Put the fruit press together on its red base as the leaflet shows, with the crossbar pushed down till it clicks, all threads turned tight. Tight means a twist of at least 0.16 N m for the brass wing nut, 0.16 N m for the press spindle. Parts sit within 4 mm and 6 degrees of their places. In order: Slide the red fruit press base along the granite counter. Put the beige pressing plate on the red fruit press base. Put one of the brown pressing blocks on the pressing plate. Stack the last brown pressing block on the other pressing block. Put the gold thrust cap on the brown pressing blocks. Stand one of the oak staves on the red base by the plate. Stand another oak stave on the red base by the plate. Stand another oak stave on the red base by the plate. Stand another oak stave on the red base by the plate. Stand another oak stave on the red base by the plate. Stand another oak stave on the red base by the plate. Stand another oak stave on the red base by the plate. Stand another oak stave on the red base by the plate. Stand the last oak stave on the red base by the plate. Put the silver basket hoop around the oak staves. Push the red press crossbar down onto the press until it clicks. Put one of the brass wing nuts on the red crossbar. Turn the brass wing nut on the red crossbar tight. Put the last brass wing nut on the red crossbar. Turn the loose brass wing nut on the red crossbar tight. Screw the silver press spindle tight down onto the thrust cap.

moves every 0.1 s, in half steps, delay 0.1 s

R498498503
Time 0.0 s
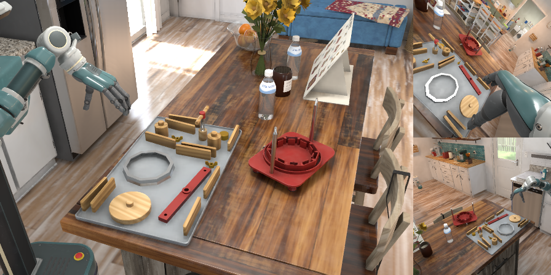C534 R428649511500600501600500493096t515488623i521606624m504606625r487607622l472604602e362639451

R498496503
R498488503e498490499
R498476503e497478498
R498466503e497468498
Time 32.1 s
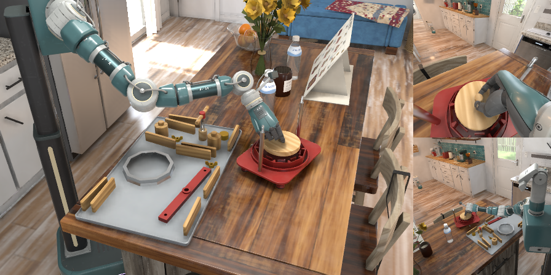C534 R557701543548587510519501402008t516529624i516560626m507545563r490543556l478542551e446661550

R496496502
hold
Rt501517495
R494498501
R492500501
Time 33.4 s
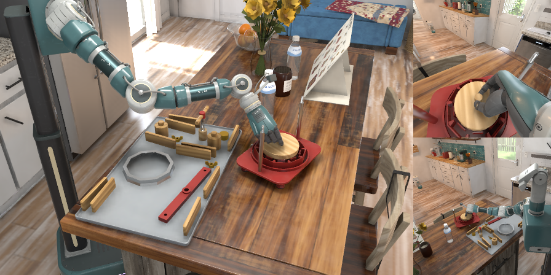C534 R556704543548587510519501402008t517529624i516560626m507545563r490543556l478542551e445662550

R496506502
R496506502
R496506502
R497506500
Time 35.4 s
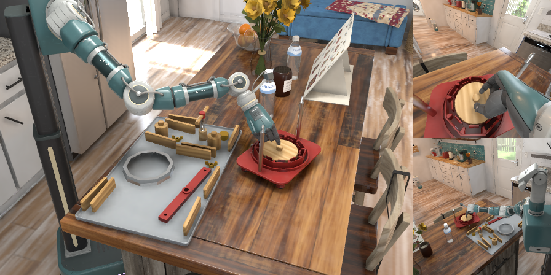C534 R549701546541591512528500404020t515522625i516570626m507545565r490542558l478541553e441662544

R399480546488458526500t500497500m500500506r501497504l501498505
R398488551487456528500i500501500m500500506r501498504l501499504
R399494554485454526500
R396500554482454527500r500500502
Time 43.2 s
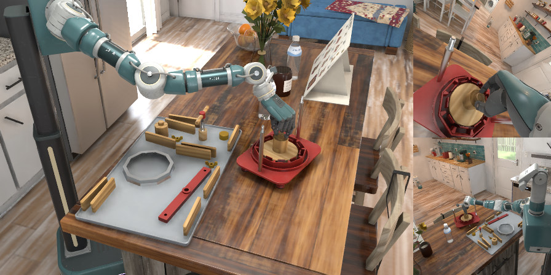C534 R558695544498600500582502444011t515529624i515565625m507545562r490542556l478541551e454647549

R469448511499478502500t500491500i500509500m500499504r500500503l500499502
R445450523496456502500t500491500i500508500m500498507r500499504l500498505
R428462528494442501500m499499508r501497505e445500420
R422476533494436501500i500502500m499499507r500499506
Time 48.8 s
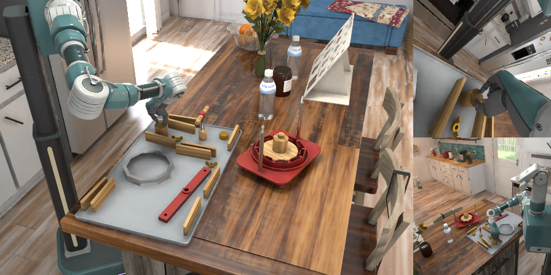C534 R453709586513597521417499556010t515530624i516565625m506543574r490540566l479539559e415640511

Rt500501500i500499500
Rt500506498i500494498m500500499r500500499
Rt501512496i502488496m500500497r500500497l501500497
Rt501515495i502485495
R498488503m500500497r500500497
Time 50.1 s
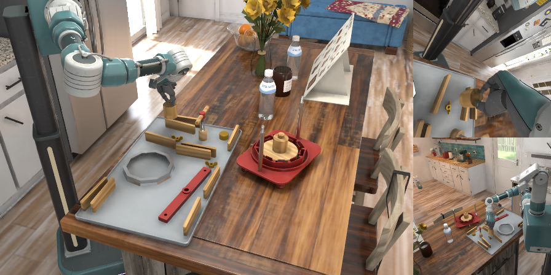C534 R468681580518597516438498578007t516532624i515563625m506543565r490541558l479540553e416616506

R599450462500558500500m500501498r499501499l500501499
R603460460501560498500
R606466460500562497500
R609472460498564499500m500501499r500501499l500501499
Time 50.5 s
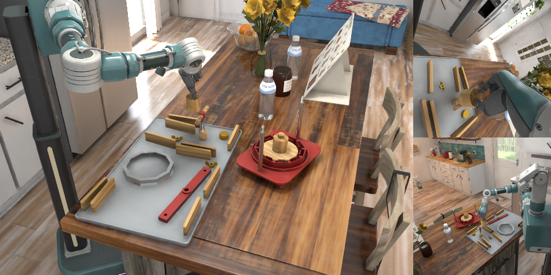C534 R491671571523597507477498597007t516532624i515563625m506544563r490542557l478541551e418622507

R609480460500564500500
R609486460500564500500
R609490460498564499500
R609494460498564496500
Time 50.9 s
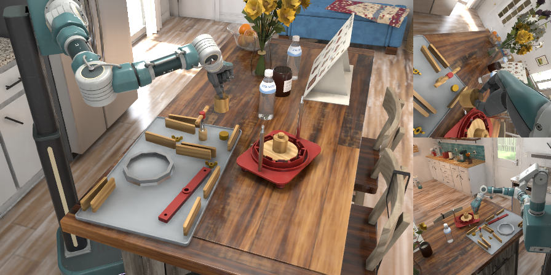C534 R515668561522597496525498597007t516532624i515563625m506545562r490542556l478542551e427633514

R609500460498564496500
R610508458498564499500
R611514459498564499500
R605522462497560498500
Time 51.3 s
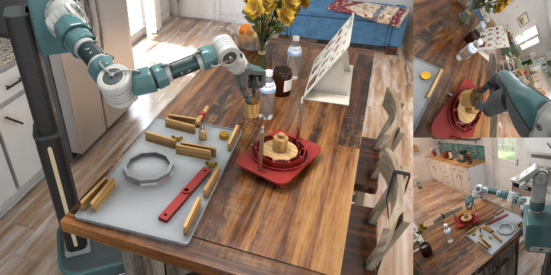C534 R540669551517597486567499574008t516532624i515563625m506545562r490542556l478542551e440638526

R591532466497554498500
R565536477497540498500
R537534488497522498500
R514524495497510498500
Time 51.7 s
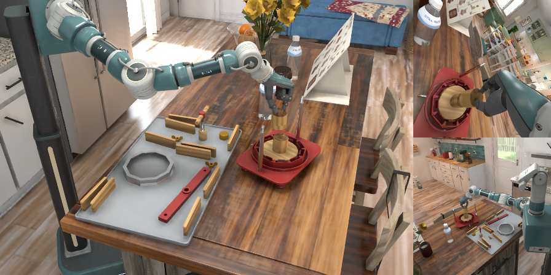C534 R557676545511597480588500547008t516532624i515563625m506545562r490542556l478542551e450639538

R500512500
hold
hold
R498496503498500499500
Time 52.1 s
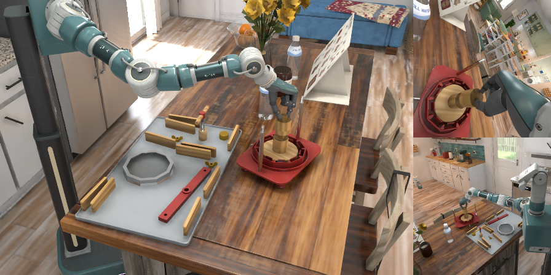C534 R558679544511597479590500544008t516532624i515563625m506545562r490542556l478542551e451640538

hold
hold
R494498501
R493500500
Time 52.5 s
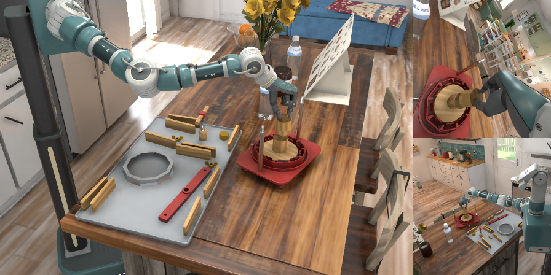C534 R559679544511597478590500544008t516532624i515563625m506545562r490542556l478542551e451640538

R493502500
R492502501
R493502502
R493506502
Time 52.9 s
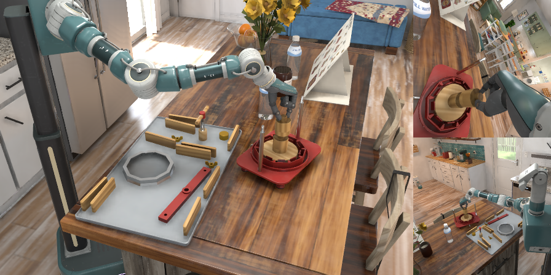C534 R558680544511597478590499544008t516532624i515563625m506545562r490542556l478542551e450640538

R494510501
R496508502
R496508502t500514495i503485495r500501500
R496508502
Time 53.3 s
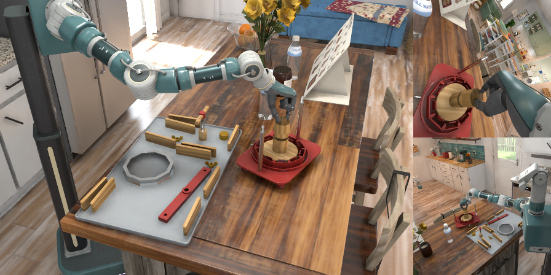C534 R558682544511597479590500544008t516532624i515563625m506545562r490542556l478542551e450641538

R496508502
R496506502
R496504502
hold
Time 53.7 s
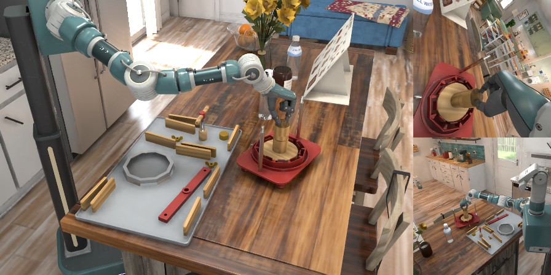C534 R558684544511597478590500544007t514532624i517563625m506545562r490543556l478542551e450642538

hold
hold
hold
Rt501507498i500493498
Rt500501500i500500501
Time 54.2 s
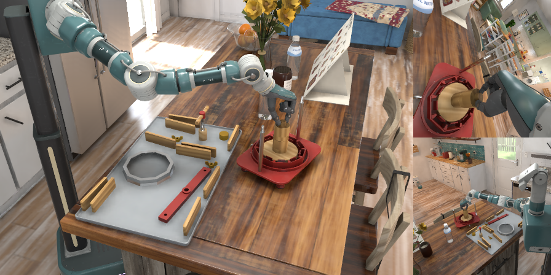C534 R558684544511597478590500544008t514531624i517563625m506545562r490543556l478542551e450642538

R496496502t500499500i500501500
R496492502t500499500i501502500
R496478502t500498500
R491462506502500501500t500497500i500503500
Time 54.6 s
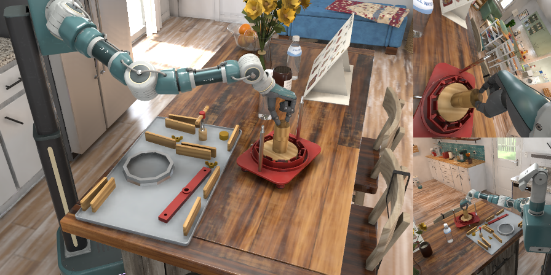C534 R558683544511597478590500544011t514530624i517565625m506545562r490543556l478542551e450641538

R469460524503496502500t500490500i499509500m500499504r500498503l500499503e489488479
R446474544508492503500t501485500i499514500m500498507r500499503
R426504557509488504500m500498508r500498507l501498506
R419534567510486507500i499507500m500499507l501499503
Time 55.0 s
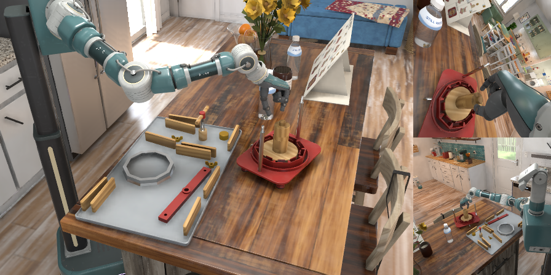C534 R548678552510598483587499549029t514517624i516578625m506543569r490542560l478540554e443641530

R419554569511486508500m500500505r500500504l500500502
R422562566511486508500r500500502l501499503
R423566565511488508500m500501502r500500502
R424568563511488508500l501499503
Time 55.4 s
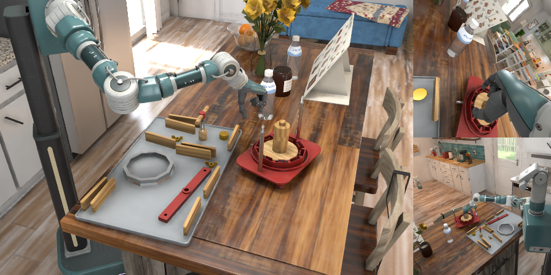C534 R532691566506599491582500557033t515514624i515580625m506543573r490541564l479539558e434646524

R427572560508488509500
R431574558508488509500r500499501
R440570552508490506500
R449564544506492505500
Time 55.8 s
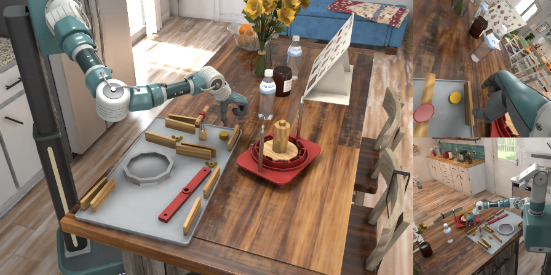C534 R517706578501600497577501564033t515514624i515580625m506544574r490540566l479539559e428651523

R464550528504494505500
R478534516
R490516507502498501500
hold
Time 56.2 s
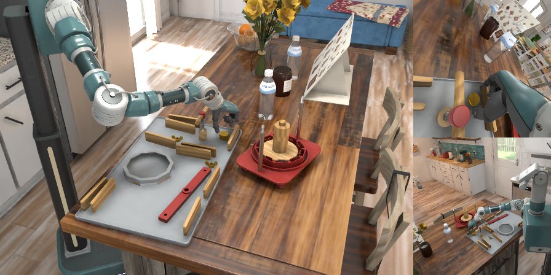C534 R512715582498600499575502566033t515514624i515580625m506544574r490540566l479539559e426654523

hold
hold
R499498502
R499504502
R497514500
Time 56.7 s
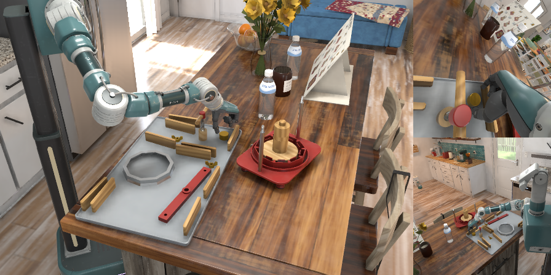C534 R512715582498600500575502566033t515514624i515580625m506544574r490540566l479539559e426655524

R497522500500502500500
R497526500
R497524500
R496518502
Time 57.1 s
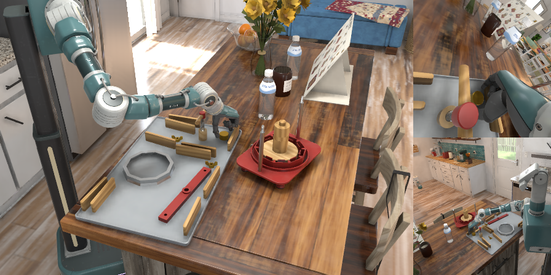C534 R512720582498600500576502565033t515514624i515580625m506544574r490540566l479539559e426657525

R496510502
hold
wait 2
Rt501505500i500495500
hold
